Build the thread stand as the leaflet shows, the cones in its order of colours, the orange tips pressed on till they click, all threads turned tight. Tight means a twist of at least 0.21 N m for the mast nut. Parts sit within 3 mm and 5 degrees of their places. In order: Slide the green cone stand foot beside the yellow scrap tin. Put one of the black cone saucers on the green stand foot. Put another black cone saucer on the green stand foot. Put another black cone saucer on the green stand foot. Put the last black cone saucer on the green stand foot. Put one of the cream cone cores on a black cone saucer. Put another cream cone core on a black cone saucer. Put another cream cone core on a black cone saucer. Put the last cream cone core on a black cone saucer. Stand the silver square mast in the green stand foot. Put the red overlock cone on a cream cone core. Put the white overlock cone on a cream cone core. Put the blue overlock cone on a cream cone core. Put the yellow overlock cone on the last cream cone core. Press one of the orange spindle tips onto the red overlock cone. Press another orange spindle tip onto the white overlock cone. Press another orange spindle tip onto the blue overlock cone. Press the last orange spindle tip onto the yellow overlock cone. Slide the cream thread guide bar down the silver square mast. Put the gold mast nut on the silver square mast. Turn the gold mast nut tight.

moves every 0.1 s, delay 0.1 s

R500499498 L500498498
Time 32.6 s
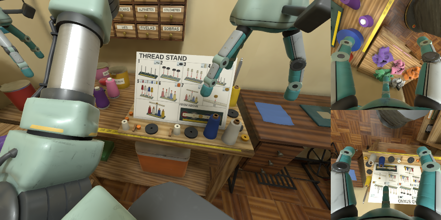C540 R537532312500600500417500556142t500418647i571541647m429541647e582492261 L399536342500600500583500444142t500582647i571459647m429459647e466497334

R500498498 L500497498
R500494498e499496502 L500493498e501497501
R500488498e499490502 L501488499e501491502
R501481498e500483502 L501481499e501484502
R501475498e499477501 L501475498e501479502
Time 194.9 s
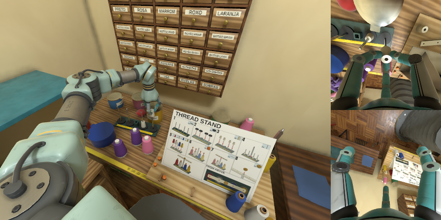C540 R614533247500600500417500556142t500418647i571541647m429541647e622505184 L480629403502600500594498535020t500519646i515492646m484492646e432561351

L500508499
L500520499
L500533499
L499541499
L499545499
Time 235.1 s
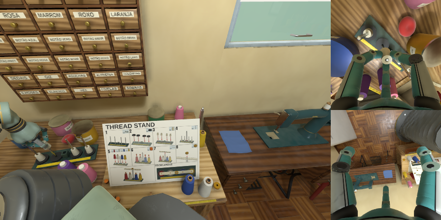C540 R615532247500600500417500556142t500418647i571541647m429541647e623505185 L352642352498598518508482598021t500519646i515492646m484491646e373584273

L500543499
L500538499
L500530499
L500522498
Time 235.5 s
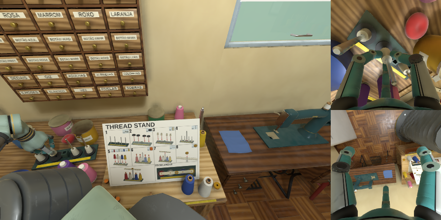C540 R615532247500600500417500556142t500418647i571541647m429541647e623505185 L352654352498598518508482598021t500519646i515492646m484491646e375589274

L500513498
L500506499
hold
hold
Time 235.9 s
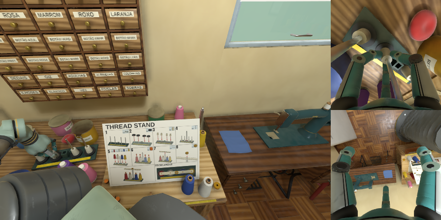C540 R615532247500600500417500556142t500418647i571541647m429541647e623504185 L352659352498598518508482598021t500519646i515492646m484491646e376592275

hold
Lt499493497i494503497m509507495
L500497499t500497499i498501499m504503498
Lt500501500i501500500m499500500
L500494499t500502500i502499500m498499500
L500484499t500503500i503499500m497499500
L501471498t500504500i504498500m497498500e495489497
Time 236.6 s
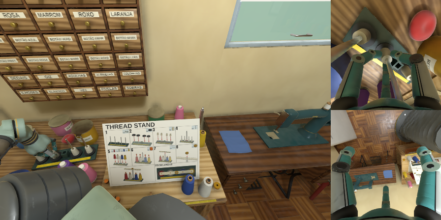C540 R615532247500600500417500556142t500418647i571541647m429541647e623504185 L352658352498598518508482598025t500521646i517491646m482490647e376592275

L501455498t500505500i506496500m495497500
L501442498500499499500
L503434499e488466498
L507430500499498499500e489464500
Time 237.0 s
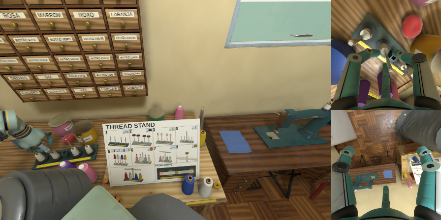C540 R615532247500600500417500556142t500418647i571541647m429541647e623505185 L352644352498598518507482598036t500526646i522487646m477487647e373586273

L518432503e491466502
L530437505499498499500e493470505
L544449508e496478508
L555461510499498499500e499487513
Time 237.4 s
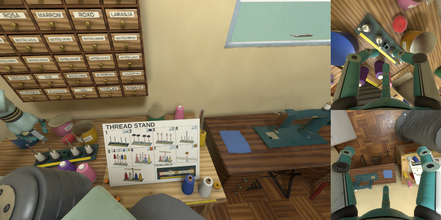C540 R615532247500600500417500556142t500418647i571541647m429541647e623505185 L359623353498598518505482598037t500526646i523487646m477487647e370575273

L563474511499498499500
L568483512499498498500
L570489512
L570492512500498498500e506499530
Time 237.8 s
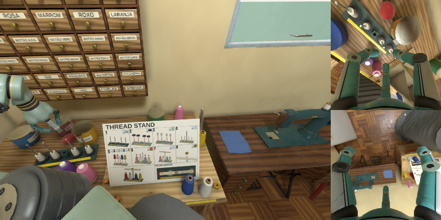C540 R615532247500600500417500556142t500418647i571541647m429541647e623505185 L379615357499599517503483598037t500526646i523487646m477487647e370572278

L570492512e508498535
L570492512500498499500e510497539
L571492513e512494543
L571492513499499499500e515491547
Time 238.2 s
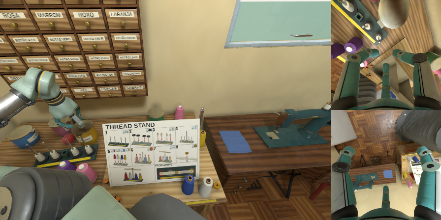C540 R615532247500600500417500556142t500418647i571541647m429541647e623505185 L402613362500599517501483599037t500526646i523487646m477487647e372571288

L571493513499499498500
L570492512
L570492512500498499500
L570492512500498499500
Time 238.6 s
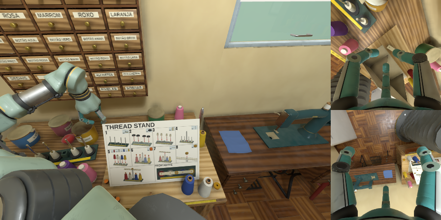C540 R615532247500600500417500556142t500418647i571541647m429541647e623505185 L425611366500599516499484599037t500526646i523487646m477487647e377567304

L570492512
L570493512500499498500
L570493512500499498500
L570493512499498498500
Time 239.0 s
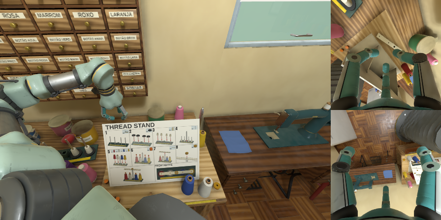C540 R614532247500600500417500556142t500418647i571541647m429541647e623505184 L448609371501599516497484599037t500526646i523487646m477487647e387555321

L571493513
L571493513e559468543
L571493513500499498500e563472539
L571492512500498498500
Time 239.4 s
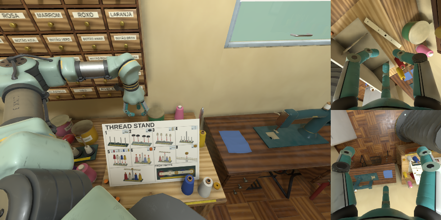C540 R614532247500600500417500556142t500418647i571541647m429541647e622505184 L471607376501599515496485599037t500526646i523487646m477487647e403543336

L570492512
L570492512
L570493512500499499500
L571493513500499498500
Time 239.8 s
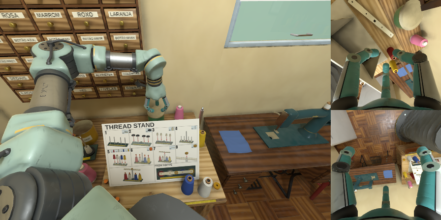C540 R614532247500600500417500556142t500418647i571541647m429541647e622505184 L496604381502599514493486599037t500526646i523487646m477487647e429535348

L571493513500498498500
L570493513
L570493513500498499500
L569493512
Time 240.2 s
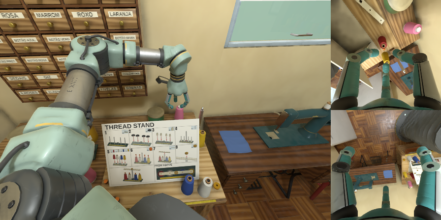C540 R614532247500600500417500556142t500418647i571541647m429541647e622505184 L516603385503599514492486599037t500526646i523487646m477487647e446534352

L570492512500499499500
L568494512500499498500
L560504511500499498500
L548515508500498498500
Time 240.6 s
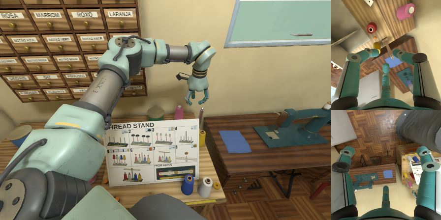C540 R614532247500600500417500556142t500418647i571541647m429541647e622505184 L539601390503599513490487599037t500526646i523487646m477487647e470535352

L530522505
L514523503
L503516501
L499509500
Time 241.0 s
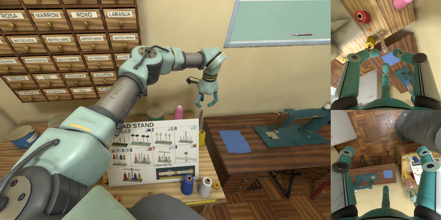C540 R614532246500600500417500556142t500418647i571541647m429541647e621505184 L549608392504599513488488599037t500526646i523487646m477487647e484540350

hold
hold
hold
hold
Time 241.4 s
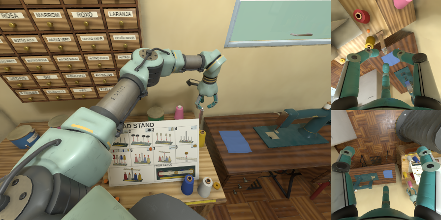C540 R614532246500600500417500556142t500418647i571541647m429541647e622505184 L550610392505599513488487599037t500526646i523487646m477487647e485542350

hold
hold
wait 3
L496499499
hold
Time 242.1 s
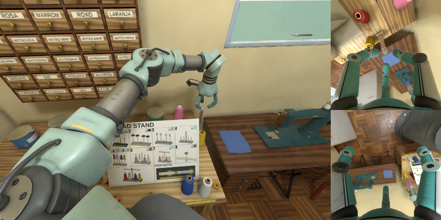C540 R614532246500600500417500556142t500418647i571541647m429541647e622505184 L550610392505599513488487598037t500526646i523487646m477487647e485542350

hold
hold
hold
L498503499i499501500m502501500
L497508499t500496499i495503498m506503498
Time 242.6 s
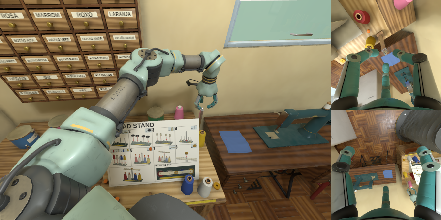C540 R614532246500600500417500556142t500418647i571541647m429541647e622505184 L549610392505599513488487598037t500526646i523487646m477487647e484542350

L497515500t500499500i499501500m502501499
L497519500t500496499i495503498m506503498
L497523501t500501500i500500501m500500501
L497525500t500497499i496502499m504502499
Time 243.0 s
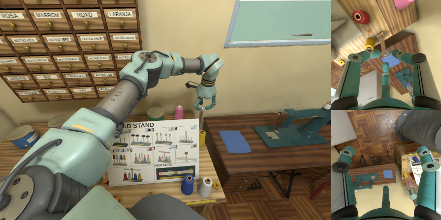C540 R614532246500600500417500556142t500418647i571541647m429541647e622505184 L549614392504599513488487599031t500524646i520488646m480489645e484545351

L497526500t500502501i503498501m497498501
L498525499t500501501m497498501
L498523499i503498501
L499519499
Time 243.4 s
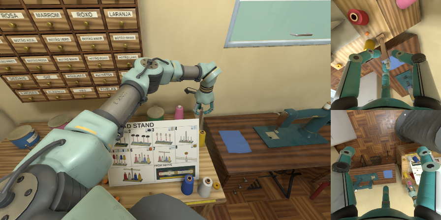C540 R614532246500600500417500556142t500418647i571541647m429541647e622505184 L548623392504599513488487599032t500525646i521488646m480488646e485551351

L499515499
L498511499
L498506499
L498503499
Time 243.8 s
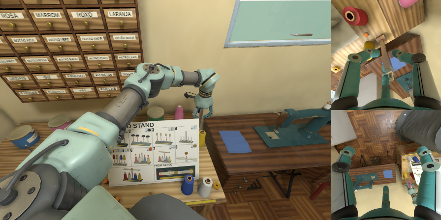C540 R614532246500600500417500556142t500418647i571541647m429541647e621505184 L549628392504599513488487599034t500525646i521488646m479488647e485554351

hold
hold
hold
Lt500496500i497502500m504502500
Lt500495500
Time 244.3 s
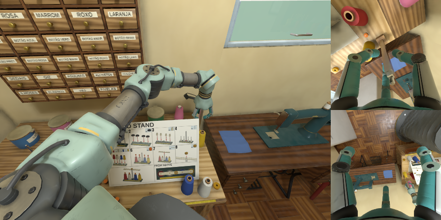C540 R614532246500600500417500556142t500418647i571541647m429541647e622505184 L549629393505599513488487598034t500525646i521487646m479488647e485554351

Li496502500m504502500
Lt500495500i496502500m504503500
Lt500495500i496502500m504503500
Li496502500m504503500
